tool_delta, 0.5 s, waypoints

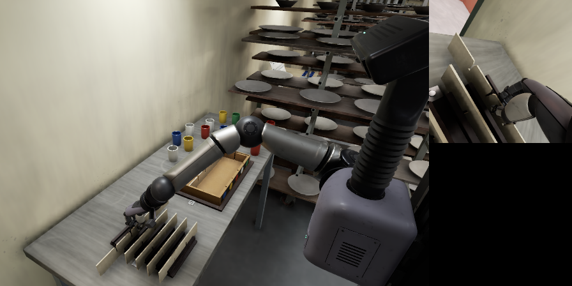R -225 652 562, 0 100 0, -97 0 24, 0, tips 13 35 104, 17 48 105, 4 45 103, -11 45 101. Base. Camera 696, 2 50 86, 100 -4 0

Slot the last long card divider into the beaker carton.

R497499445501500500501t500506498i500496499m500498499r500500500 B500500500
